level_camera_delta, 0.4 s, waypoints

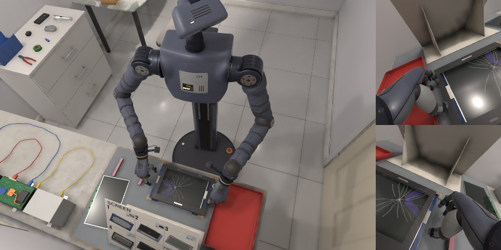R -288 1234 438, 29 95 -10, -33 0 -94, 38, tips 15 10 125, 15 83 125, 6 43 75, -10 40 66, -19 34 61. L 12 1233 333, -29 95 11, 33 0 94, 37, tips 15 -11 124, 15 -83 125, 6 -44 75, -10 -40 67, -20 -34 60. Base. Camera 1283, -7 85 52, 100 8 0

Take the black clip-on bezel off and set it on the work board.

R501500500500500500499t500500500i500500500m500500500r500500500l501500500 L500500500500500500499t500500500i500500500m500500500r500500500l501500500 B500500500
